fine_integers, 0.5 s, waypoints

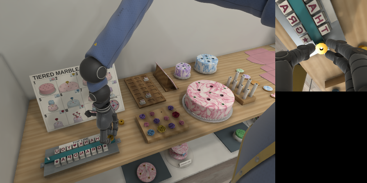R 638 -35 908, -1 0 -100, 39 -92 -1, 22, tips 0 -25 177, 15 20 178, -15 21 178. Camera 244 271 1563, 46 -62 -64, -82 -57 -3
63798,-3513,90756,-30730,-6262,97,2230,0,-2473,17703,1517,1960,17801,-1517,2053,17817

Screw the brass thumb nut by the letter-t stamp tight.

63931,-3462,90692,-30363,7900,48,203,0,-1089,17165,1517,1074,17432,-1517,1059,17453
